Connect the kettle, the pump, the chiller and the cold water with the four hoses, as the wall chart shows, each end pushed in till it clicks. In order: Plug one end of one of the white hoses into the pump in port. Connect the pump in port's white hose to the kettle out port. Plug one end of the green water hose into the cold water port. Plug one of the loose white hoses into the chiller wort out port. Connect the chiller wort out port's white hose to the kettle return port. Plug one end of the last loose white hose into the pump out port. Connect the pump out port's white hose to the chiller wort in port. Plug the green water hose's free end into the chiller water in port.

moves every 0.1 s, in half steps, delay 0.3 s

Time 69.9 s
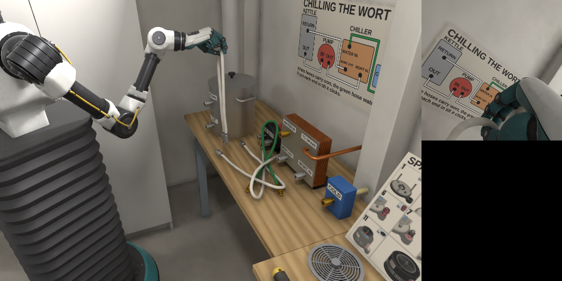C530 R505561518569571516570429509000t516542623i524556625m506556625r490543556l478542551e414606479

hold
hold
hold
hold
hold
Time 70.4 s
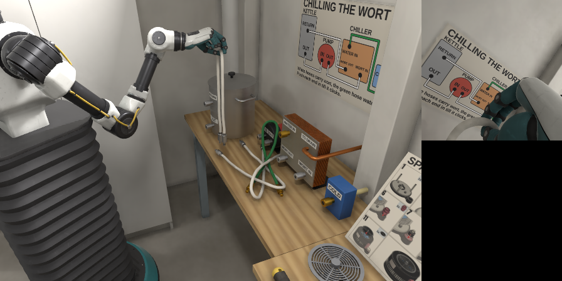C530 R505561518569571516570429509000t516542623i524556625m506556625r490543556l478542551e414606479

hold
hold
hold
hold
hold
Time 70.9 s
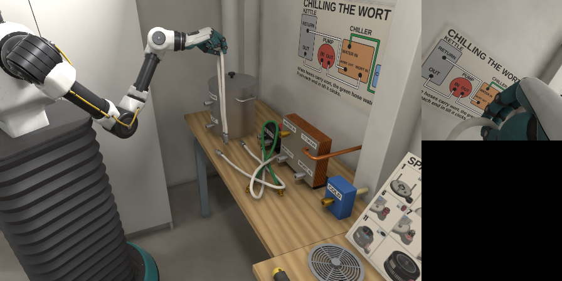C530 R505561518569571516570429509000t516542623i524556625m506556625r490543556l478542551e414606479

hold
hold
hold
hold
R496500503500492500500
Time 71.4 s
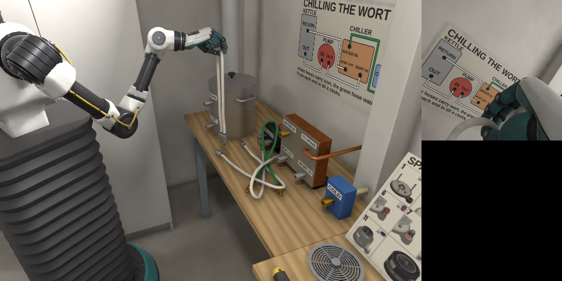C530 R505561518569571516570429509000t516542623i524556625m506556625r490543556l478542551e414606479

R496502507500482500500
R498504508498476499500
R497504510498476499500
R497508510500474500500
R496506511500474500500
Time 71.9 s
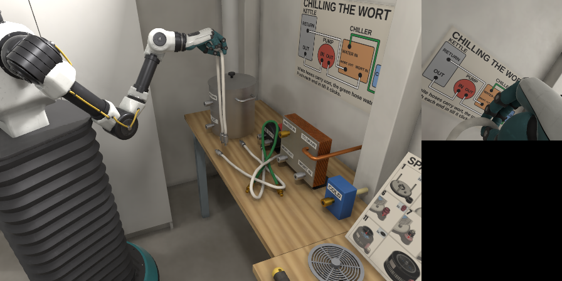C530 R505562520567571522569429515000t516542623i524556625m506556625r490543556l478542551e416608476

R499506511500472500500
R499506511500472500500
R499508511498472499500
R499508511499474497500
R499506511501474498500
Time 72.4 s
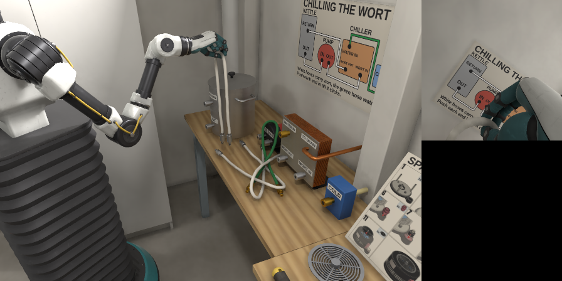C530 R505565523560571536564430532000t516542623i524556625m506556625r490543556l478542551e422610465

R498506512500472500500
R498506512500472500500
R499508511500472500500
R499506511500472500500
R500506512500472500500
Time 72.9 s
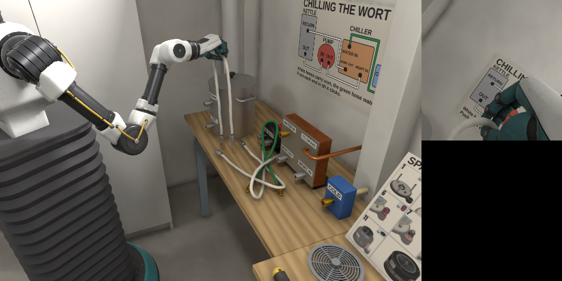C530 R505568527550571550553429547000t516542623i524556625m506556625r490543556l478542551e430609452

R499506513499472497500
R499508513499472497500
R500508512500472500500
R500506512500472500500
R500506512500472500500
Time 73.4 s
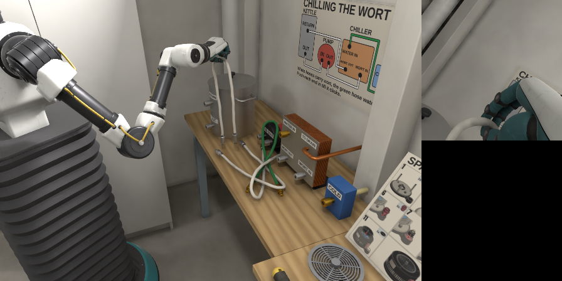C530 R505571530537571560539429559000t517542623i524556625m506556625r490543556l478542551e438604440

R499506513500474500500
R499506513501474498500
R499506513501472498500
R500506512500472500500
R500506512498472499500
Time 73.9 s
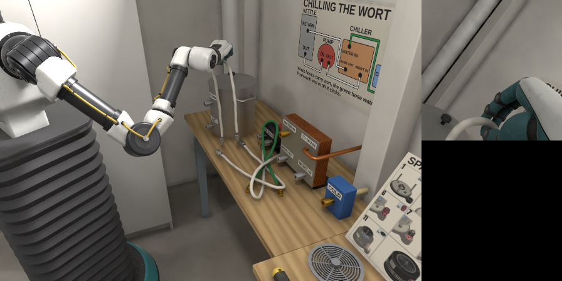C530 R505574534521571567523429567000t517542623i524556625m506556625r490543556l478542551e445598436

R499506513498472499500
R499506513501474498500
R498504512501476498500
R499504511500478500500
R499502511500478500500
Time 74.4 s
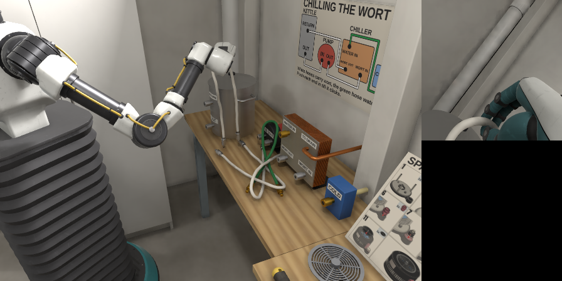C530 R506578538503571571503429571000t517542623i524556625m506556625r490543556l478542551e450592439

R498502508500480500500
R497500505
hold
hold
hold
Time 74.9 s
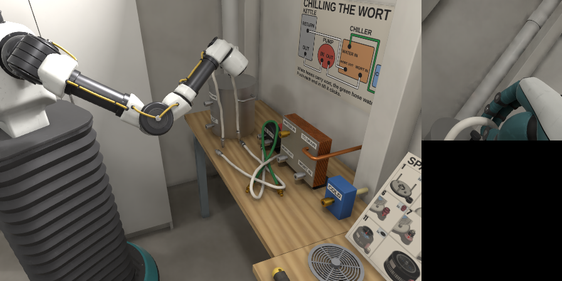C530 R506579541491571570491429570000t517542623i524556625m506556625r490543556l478542551e453587446

hold
hold
hold
hold
hold
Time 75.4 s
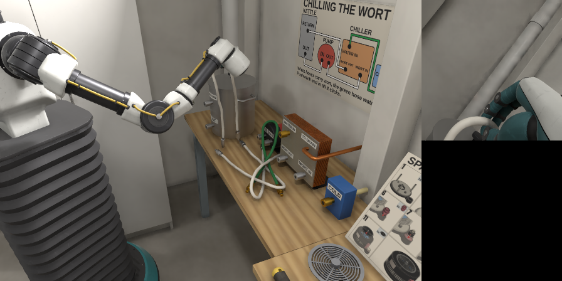C530 R506579541491571570491429570000t517542623i524556625m505556625r490543556l478542551e453587446

hold
hold
hold
hold
hold
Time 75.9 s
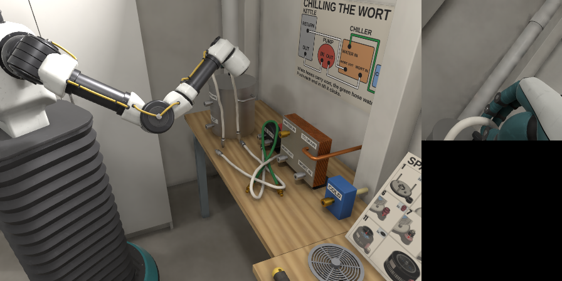C530 R506579541491571570491429570000t517542623i524556625m505556625r490543556l478542551e453587446

hold
hold
hold
hold
hold
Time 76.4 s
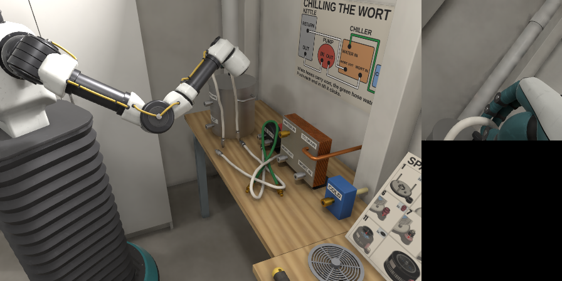C530 R506579541491571570491429570000t517542623i524556625m505556625r490543556l478542551e453587446

hold
R487496507499504497500
R477494512499508497500
R472492514500510500500
R473494512500512500500
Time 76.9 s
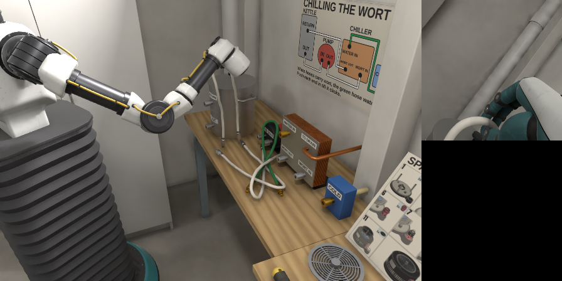C530 R505579541492571570492430570000t517542623i524556625m505556625r490543556l478542551e453588446

R474498510500512500500
R476506505500512500500
R485520489500510500500
R499534474498504499500
R510540462497500498500
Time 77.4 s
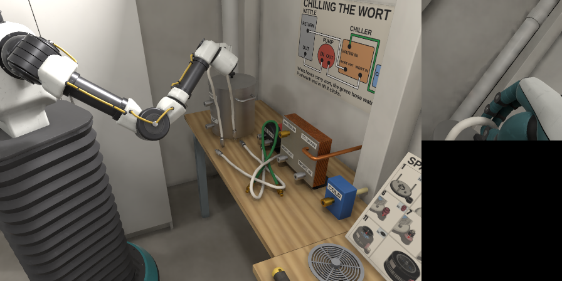C530 R500579544498571570498430571000t517542623i524556625m505556625r490543556l478542551e448595445

R516540454496498500500
R519540446496498500500t502525488i497486494m500485492
R522542441494498499500t500517493i498490496m500489495r500501499l500501499
R522540441492498498500t500513495i498492497m499491496
R522542439491498500500i498491497r500500499
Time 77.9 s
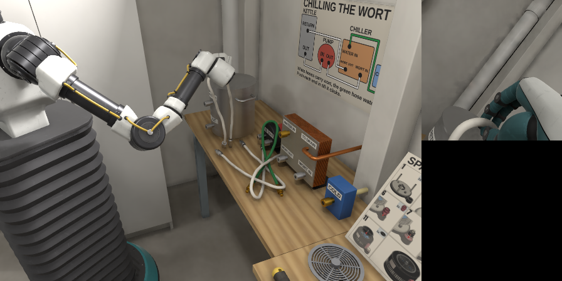C530 R503591534500573568500432573000t517542623i524556625m507556625r490543556l478542551e448595432

R523546438489498499500
R523548438489500499500r500499500l500499501
R523550438488502498500
R523554438487504495500
R521554438487504495500l501500500
